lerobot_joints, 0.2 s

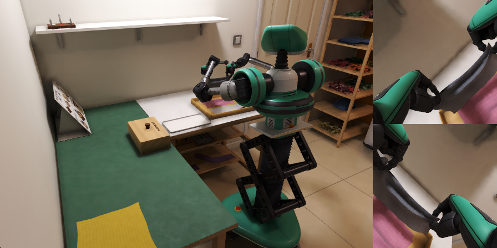R joints 76 32 -60 85 41 -66 36, 675 -111 194, 21 0 -98, 96 19 21, 0, tips 15 39 124, 18 53 125, 7 45 63, -10 43 56, -22 42 51. L joints 73 23 -52 83 33 -74 34, 675 79 209, 20 1 -98, -97 17 -20, 0, tips 16 -40 124, 18 -54 125, 7 -45 63, -10 -43 56, -22 -42 51. Torso joints 245. Base. Camera -952 1008 815, 80 -37 -47, -42 -91 0
{"right_j1.pos": 76.1, "right_j2.pos": 32.2, "right_j3.pos": -60.2, "right_j4.pos": 85.4, "right_j5.pos": 40.7, "right_j6.pos": -66.3, "right_j7.pos": 36.2, "right_grip.pos": 0, "right_thumb_x.pos": 14.9, "right_thumb_y.pos": 38.5, "right_thumb_z.pos": 123.5, "right_index_x.pos": 18.1, "right_index_y.pos": 53.4, "right_index_z.pos": 125.0, "right_middle_x.pos": 6.7, "right_middle_y.pos": 44.8, "right_middle_z.pos": 62.8, "right_ring_x.pos": -10.1, "right_ring_y.pos": 42.7, "right_ring_z.pos": 55.6, "right_little_x.pos": -22.0, "right_little_y.pos": 41.9, "right_little_z.pos": 50.8, "left_j1.pos": 73.0, "left_j2.pos": 23.2, "left_j3.pos": -52.0, "left_j4.pos": 82.8, "left_j5.pos": 33.0, "left_j6.pos": -73.8, "left_j7.pos": 33.9, "left_grip.pos": 0, "left_thumb_x.pos": 16.4, "left_thumb_y.pos": -39.6, "left_thumb_z.pos": 123.8, "left_index_x.pos": 18.0, "left_index_y.pos": -54.1, "left_index_z.pos": 125.0, "left_middle_x.pos": 6.7, "left_middle_y.pos": -45.1, "left_middle_z.pos": 62.6, "left_ring_x.pos": -10.4, "left_ring_y.pos": -42.9, "left_ring_z.pos": 55.8, "left_little_x.pos": -21.8, "left_little_y.pos": -41.7, "left_little_z.pos": 51.1, "t1.pos": 245.2, "forward.pos": 0.0, "left.pos": 0.0, "turn_left.pos": 0.0}

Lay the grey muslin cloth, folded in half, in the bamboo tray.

{"right_j1.pos": 75.8, "right_j2.pos": 30.4, "right_j3.pos": -60.5, "right_j4.pos": 80.3, "right_j5.pos": 40.2, "right_j6.pos": -62.9, "right_j7.pos": 34.1, "right_grip.pos": 0, "right_thumb_x.pos": 16.9, "right_thumb_y.pos": 52.9, "right_thumb_z.pos": 118.5, "right_index_x.pos": 19.5, "right_index_y.pos": 39.4, "right_index_z.pos": 119.3, "right_middle_x.pos": 6.7, "right_middle_y.pos": 44.9, "right_middle_z.pos": 62.7, "right_ring_x.pos": -10.6, "right_ring_y.pos": 42.3, "right_ring_z.pos": 56.0, "right_little_x.pos": -21.6, "right_little_y.pos": 41.8, "right_little_z.pos": 51.1, "left_j1.pos": 73.6, "left_j2.pos": 20.7, "left_j3.pos": -52.6, "left_j4.pos": 77.2, "left_j5.pos": 32.2, "left_j6.pos": -70.5, "left_j7.pos": 32.6, "left_grip.pos": 1, "left_thumb_x.pos": 16.5, "left_thumb_y.pos": -54.2, "left_thumb_z.pos": 118.5, "left_index_x.pos": 19.3, "left_index_y.pos": -38.6, "left_index_z.pos": 118.6, "left_middle_x.pos": 6.7, "left_middle_y.pos": -45.0, "left_middle_z.pos": 62.9, "left_ring_x.pos": -10.5, "left_ring_y.pos": -43.2, "left_ring_z.pos": 55.5, "left_little_x.pos": -21.4, "left_little_y.pos": -41.7, "left_little_z.pos": 51.2, "t1.pos": 245.2, "forward.pos": 0.0, "left.pos": 0.0, "turn_left.pos": 0.0}
